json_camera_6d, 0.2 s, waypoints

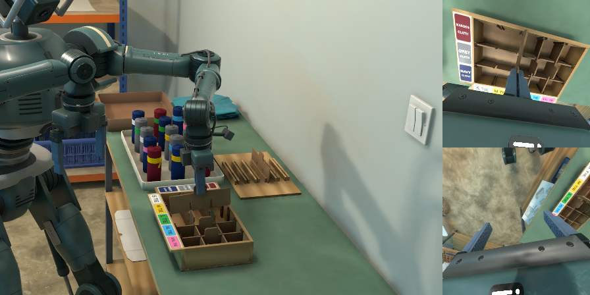R -306 25 1475, -6 91 40, 59 -29 75, 110. L -54 105 1735, 2 91 42, 28 39 -87, 2. Base. Camera 921, 6 -91 -40
{"right": {"position": [-0.306, 0.025, 1.475], "rotation": [-0.807, -0.280, 0.520, 0.588, -0.292, 0.754], "gripper": 0.110}, "left": {"position": [-0.054, 0.105, 1.735], "rotation": [0.959, -0.135, 0.249, 0.283, 0.395, -0.874], "gripper": 0.002}, "base": [0.000, 0.000, 0.000]}

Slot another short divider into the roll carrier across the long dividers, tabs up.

{"right": {"position": [-0.305, 0.026, 1.475], "rotation": [-0.807, -0.280, 0.520, 0.588, -0.292, 0.755], "gripper": 0.110}, "left": {"position": [-0.056, 0.146, 1.753], "rotation": [0.956, -0.064, 0.285, 0.286, 0.402, -0.870], "gripper": 0.000}, "base": [0.000, 0.000, -0.001]}
